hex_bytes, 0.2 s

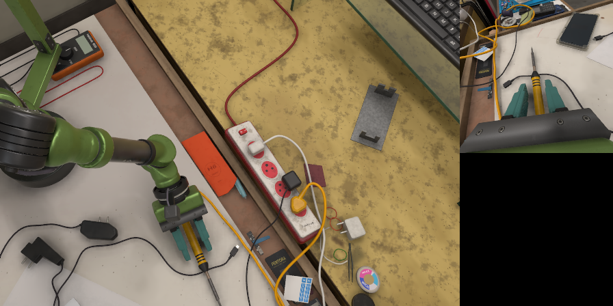R -70 956 166, 31 64 -70, -91 0 -41, 36. Camera 941, 0 93 36, 100 0 0

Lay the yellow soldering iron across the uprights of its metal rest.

7E28028288008008009DD
